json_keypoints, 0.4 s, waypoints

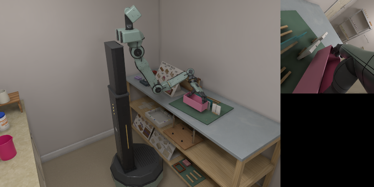R 539 -249 110, -28 -6 -96, 22 -97 0, 115, tips 19 -36 131, 28 149 131, 6 149 130, -16 155 123. Base. Camera -575 -1562 1080, 35 81 -47, 91 -42 -5
{"arm": {"points": [573.1, -241.0, 225.2, 524.0, -182.7, 110.5, 554.1, -314.5, 110.2], "thumb": [19.2, -35.8, 131.2], "index": [27.8, 148.5, 130.7], "middle": [5.9, 148.9, 130.4], "ring": [-16.1, 155.2, 123.3]}, "base": [0.0, 0.0, 0.000]}

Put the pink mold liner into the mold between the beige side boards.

{"arm": {"points": [573.5, -241.3, 229.9, 524.0, -182.8, 115.5, 554.0, -314.6, 115.0], "thumb": [23.2, -61.2, 105.5], "index": [26.7, 163.7, 119.6], "middle": [4.8, 170.7, 118.6], "ring": [-16.1, 155.5, 123.5]}, "base": [-0.1, 0.0, 0.000]}
